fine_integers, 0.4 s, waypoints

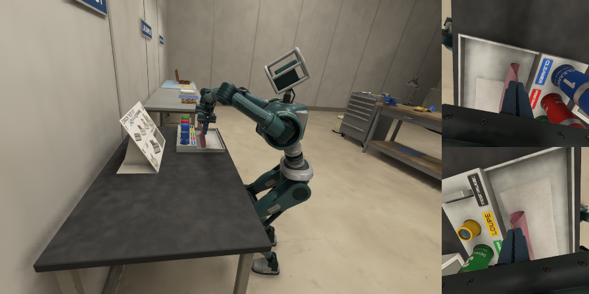R 555 -202 116, 9 3 -100, -94 -33 -9, 2. L 478 0 114, 7 2 -100, 94 34 8, 2. Base. Camera 192 1166 541, 14 -91 -40, -98 -18 8
55454,-20211,11577,-25037,17716,-835,197,47765,-19,11413,17729,25342,910,200,0,0,0

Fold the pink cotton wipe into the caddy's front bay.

52431,-21300,8625,-23984,16967,-1976,72,44690,-1059,8530,17235,24554,2662,122,0,4,-1
